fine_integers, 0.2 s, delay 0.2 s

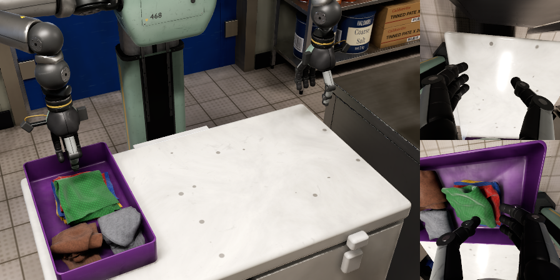R 428 -403 957, 11 0 -99, -99 0 -11, 35, tips 0 -27 145, 23 26 147, 0 25 147, -23 25 147. L 482 281 1001, -1 1 -100, 100 -1 -1, 79, tips 0 49 145, 23 -48 147, 0 -48 147, -23 -48 147. Base. Camera 1491 -527 1780, -72 34 -60, 43 90 0
42847,-40341,95710,-21610,21607,-1217,3452,0,-2721,14512,2303,2559,14678,0,2501,14693,-2303,2537,14670,48152,28081,100148,-22290,-21986,-48,7911,0,4900,14532,2303,-4779,14704,0,-4781,14671,-2303,-4781,14699,0,0,0

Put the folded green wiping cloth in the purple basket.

43126,-40721,100793,-22055,22053,-355,3425,0,-2664,14527,2303,2569,14672,0,2491,14680,-2303,2551,14666,48141,28117,100151,-22298,-21994,-35,7990,0,4947,14530,2303,-4818,14702,0,-4820,14670,-2303,-4819,14698,12,-1,-1
